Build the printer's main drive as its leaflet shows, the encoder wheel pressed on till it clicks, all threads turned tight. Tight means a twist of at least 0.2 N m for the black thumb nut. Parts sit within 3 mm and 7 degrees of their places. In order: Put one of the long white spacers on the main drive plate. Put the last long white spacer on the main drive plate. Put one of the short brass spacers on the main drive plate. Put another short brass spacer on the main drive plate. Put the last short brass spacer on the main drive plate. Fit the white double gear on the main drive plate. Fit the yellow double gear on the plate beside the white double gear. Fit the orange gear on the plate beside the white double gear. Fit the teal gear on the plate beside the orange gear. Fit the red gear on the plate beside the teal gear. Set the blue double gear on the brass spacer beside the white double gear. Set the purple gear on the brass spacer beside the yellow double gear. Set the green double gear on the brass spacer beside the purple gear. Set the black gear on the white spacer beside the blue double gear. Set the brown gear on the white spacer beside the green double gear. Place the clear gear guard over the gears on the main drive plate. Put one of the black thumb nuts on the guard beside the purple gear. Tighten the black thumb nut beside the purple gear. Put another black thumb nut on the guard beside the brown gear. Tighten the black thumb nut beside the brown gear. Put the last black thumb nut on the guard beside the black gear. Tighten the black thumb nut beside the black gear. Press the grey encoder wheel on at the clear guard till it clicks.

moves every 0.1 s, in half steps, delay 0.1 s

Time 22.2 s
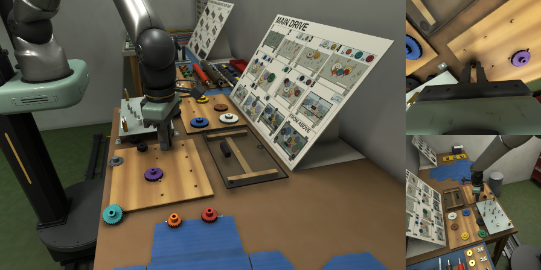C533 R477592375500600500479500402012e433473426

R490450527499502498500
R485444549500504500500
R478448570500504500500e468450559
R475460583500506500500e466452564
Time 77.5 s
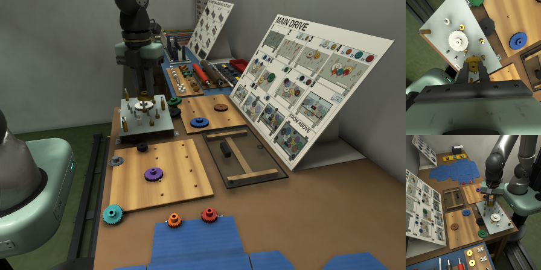C533 R461570408500600500596500473021e411464350

R501540502
R501534502
R500526500
R500522500
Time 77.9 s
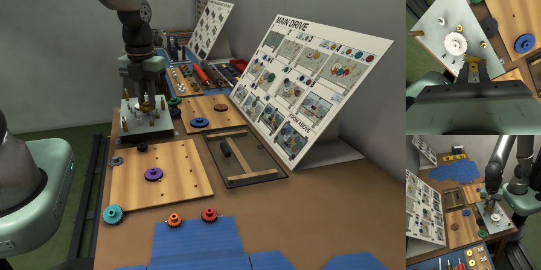C533 R461579408499600500596501473021e419465349

R500522500
R500524500
R500516500
R500506500
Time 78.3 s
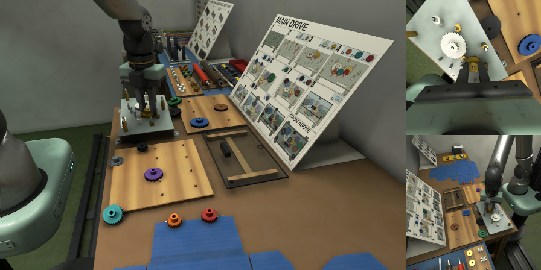C533 R461584408499600500596501473021e423467350

hold
hold
R500500500500500500510
R500500500500500500505
hold
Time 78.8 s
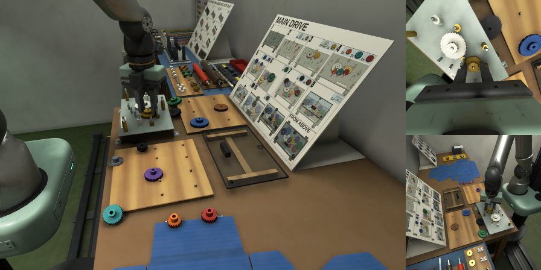C533 R461584408499600500596501473028e424467350

hold
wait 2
R500484500
R502464499
R503442492499502498500
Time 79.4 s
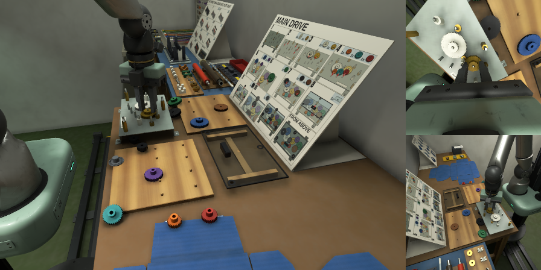C533 R461581408500600500596501473026e423466350

R505430482
R513452452500506500500
R523486421501510502495
R528506405501512502500
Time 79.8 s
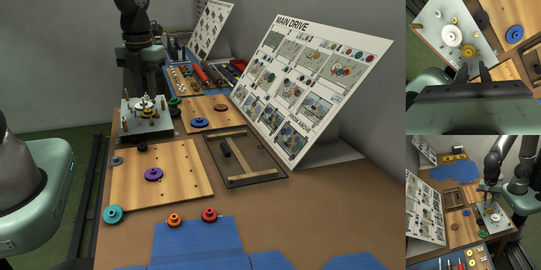C533 R464570400500600500595500469026e408463350

R528512403500512500500
R528516403500512500500
R528516403497512499500
R530516404497512499500
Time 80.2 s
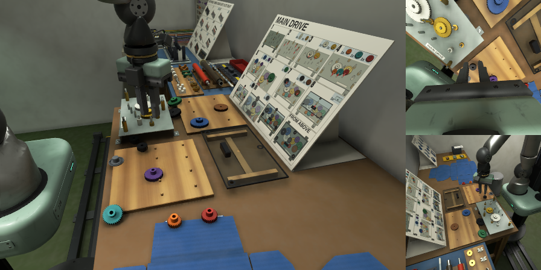C533 R470573379500600501592501460021e402462349

R528516405500512500500
R528516403500514500500
R530516404500514500500
R530516404498512501500
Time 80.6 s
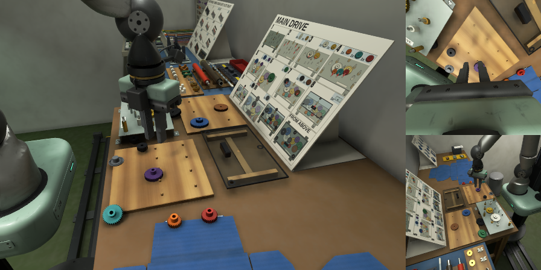C533 R475576360500600501588501453021e405463346

R528516405497512499500
R527516406499512498500e529508458
R528514405499512498500
R527514410500512500500
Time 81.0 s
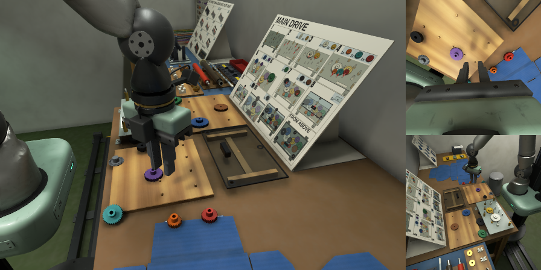C533 R482580339500600501583500445021e412464338

R524512423498510501500
R517510441498508501500
R510506464
R506502484499502498500
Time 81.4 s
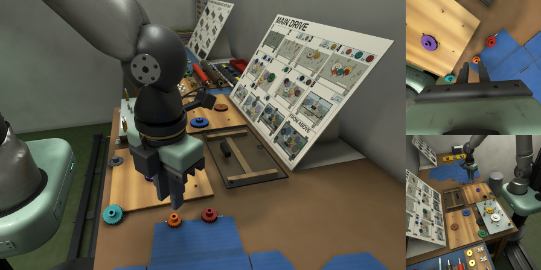C533 R487582321499600501578501438021e418466330

hold
hold
hold
R501510502
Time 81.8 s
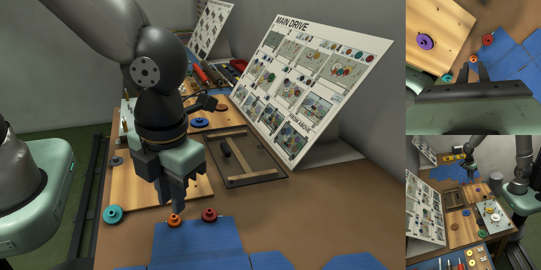C533 R488583320500600500578500437021e418466329

R501522502
R503530501
R503532501
R500528500
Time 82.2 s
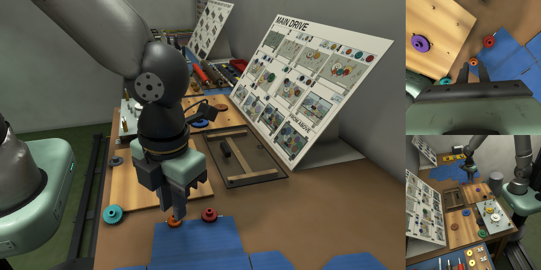C533 R488588320500600500578500437021e421468327

R500520500
R500510500
hold
hold
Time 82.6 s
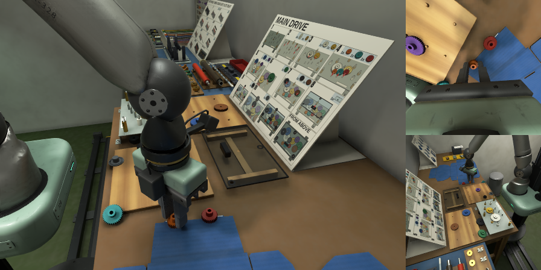C533 R488591320500600500578500437021e424469325

R500500500500500500488
hold
hold
hold
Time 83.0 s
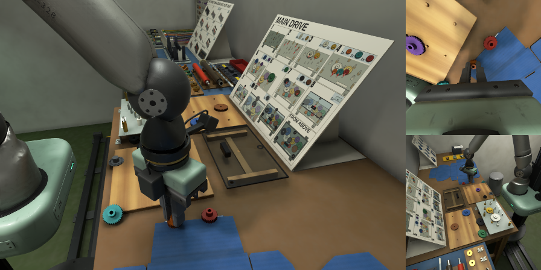C533 R488591320500600500578500437011e424469325

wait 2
R499480503
R495462509
R484456536
R472460564
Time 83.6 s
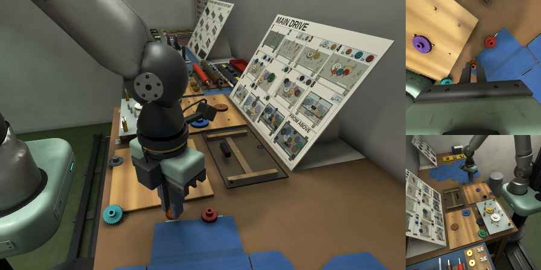C533 R488587321500600500578500437011e421467327

R463468586
R458480595
R457486597
R457486597
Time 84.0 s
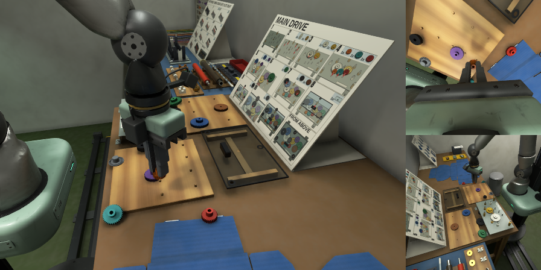C533 R479580341500600500578500437011e410463339

R457486597
R456484600
R456484600
R457486597
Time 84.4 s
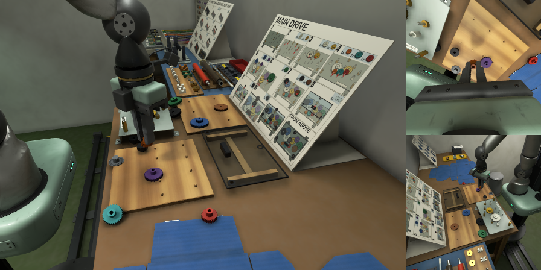C533 R469576363501600500578499437011e400462349

R457486597
R458486599e476502520
R458490599e487502515
R458496599e504500503
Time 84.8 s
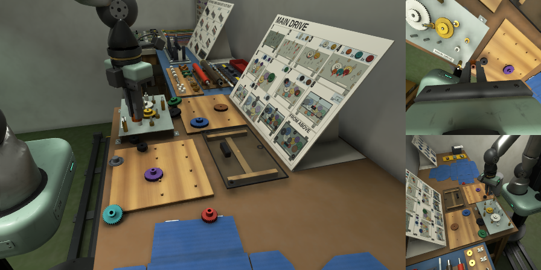C533 R459573385501600500578499437011e392462354

R458502599e527500492
R459506596
R462510593
R465510585
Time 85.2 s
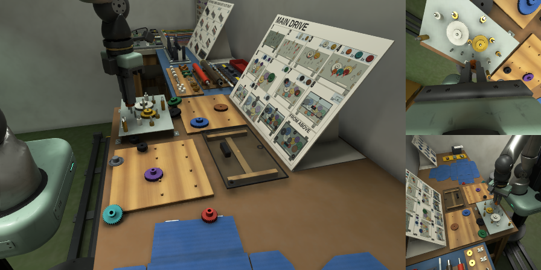C533 R450574406501600500578499437011e397462353

R474508563
R481506540
R493504519
hold
